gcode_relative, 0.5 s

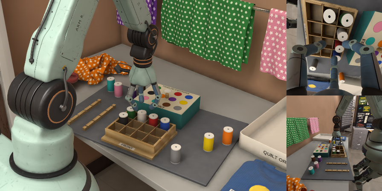R 390 61 909, 1 1 -100, 99 -16 1, 44, tips 0 -30 146, 26 15 147, -26 15 146. Base. Camera -447 -712 1603, 64 59 -50, 68 -74 0

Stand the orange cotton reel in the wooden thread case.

G91 G1 X58.7 Y-100.2 Z1.9 A-0.1 B0.3 C-21.2 S44.3
